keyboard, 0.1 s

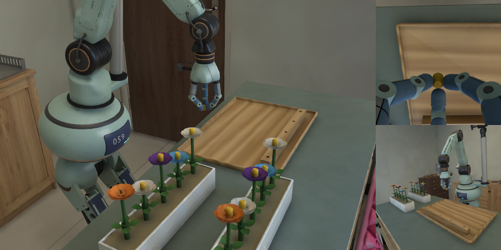R 39 546 1171, 0 100 1, 87 -1 50, 10, tips 0 -15 146, 12 8 146, -8 5 144. Base. Camera 699, -2 46 89, 100 3 0

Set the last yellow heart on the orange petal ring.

> a8 r8 s21 x10
